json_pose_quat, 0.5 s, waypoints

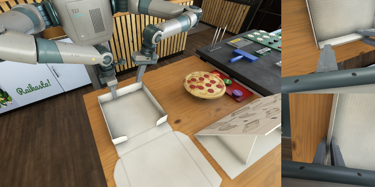R 465 -42 21, -5 1 -100, 100 -6 -5, 13. L 476 110 74, -10 -30 -95, -6 -95 31, 0. Base. Camera 1011 -139 571, -63 30 -72, 49 87 -6
{"right": {"position": [0.465, -0.042, 0.021], "rotation": [0.020, -0.727, -0.686, 0.017], "gripper": 0.013}, "left": {"position": [0.476, 0.110, 0.074], "rotation": [0.155, 0.986, -0.035, -0.044], "gripper": 0.000}, "base": [0.000, 0.000, 0.000]}

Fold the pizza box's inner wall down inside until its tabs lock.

{"right": {"position": [0.465, -0.042, 0.022], "rotation": [0.025, -0.727, -0.686, 0.021], "gripper": 0.001}, "left": {"position": [0.476, 0.109, 0.075], "rotation": [0.155, 0.986, -0.036, -0.042]}}
